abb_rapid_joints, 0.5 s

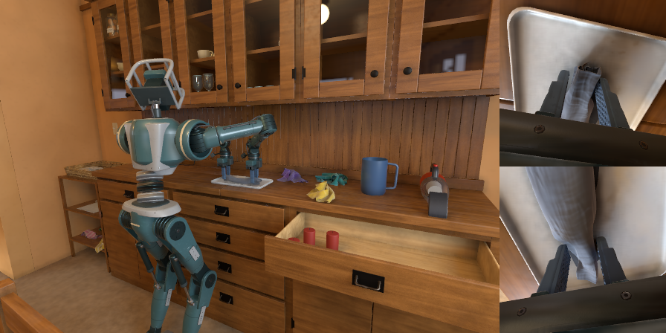R joints 107 47 -124 100 -82 67 -44, 468 -250 214, 0 1 -100, 100 3 0, 34. L joints 79 4 -87 77 79 -90 -16, 465 -50 214, 0 0 -100, 100 2 0, 34. Torso joints 434. Base. Camera -829 -1048 599, 83 53 -20, 53 -85 -3
T_ROB_R: MoveAbsJ [106.5,47.0,-124.0,99.9,-81.8,66.6,-43.8], vmax, fine, tool0;
T_ROB_R: g_MoveTo 33.6;
T_ROB_L: MoveAbsJ [79.1,4.0,-86.8,76.8,78.8,-89.6,-16.5], vmax, fine, tool0;
T_ROB_L: g_MoveTo 33.8;
Set_torso [434.3];
Set_base [0.0,0.0,0.0];

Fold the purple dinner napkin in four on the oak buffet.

T_ROB_R: MoveAbsJ [110.1,48.3,-122.1,101.1,-79.4,71.0,-44.5], vmax, fine, tool0;
T_ROB_R: g_MoveTo 35.7;
T_ROB_L: MoveAbsJ [81.8,5.4,-84.2,79.0,81.0,-93.0,-15.9], vmax, fine, tool0;
T_ROB_L: g_MoveTo 36.7;
